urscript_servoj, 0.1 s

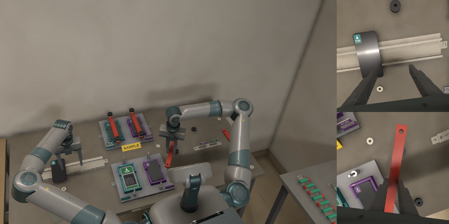R joints 116 36 -97 117 112 -89 116, 497 -137 99, 1 -1 -100, -59 -81 0, 23. L joints 123 50 -119 94 111 -86 33, 617 364 78, -1 -1 -100, -8 -100 1, 84. Torso joints 507. Base. Camera -544 415 1379, 68 -34 -65, -41 -91 5
servoj([2.0164, 0.6209, -1.6862, 2.0448, 1.9475, -1.5447, 2.0236]) # right
rq_move(208) # right
servoj([2.1452, 0.8697, -2.0792, 1.6353, 1.9356, -1.4975, 0.5762]) # left
rq_move(89) # left
set_torso([0.507])
set_base([0.000, 0.000, 0.0000])

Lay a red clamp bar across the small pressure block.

servoj([2.0141, 0.4834, -1.6251, 2.0606, 1.9904, -1.5243, 1.9207]) # right
rq_move(252) # right
servoj([2.1010, 0.8783, -2.0901, 1.4739, 1.9084, -1.5075, 0.4169]) # left
set_base([0.000, 0.000, -0.0003])
